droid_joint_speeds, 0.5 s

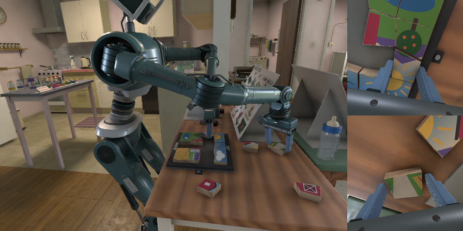R joints 71 15 -79 49 -107 75 -5, 619 -122 29, 11 8 -99, -63 78 0, 71. L joints 91 6 -116 100 -94 65 -86, 355 -29 34, 0 0 -100, 3 100 0, 42. Torso joints 402. Base. Camera 319 -878 405, -13 94 -32, 99 13 -5

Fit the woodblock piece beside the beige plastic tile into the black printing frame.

[0.00, 0.00, 0.00, 0.00, 0.00, 0.00, 0.00, 0.49, 0.00, 0.00, 0.00, -0.01, 0.00, -0.01, 0.00, 0.44, -0.001, 0.000, 0.000, 0.000]
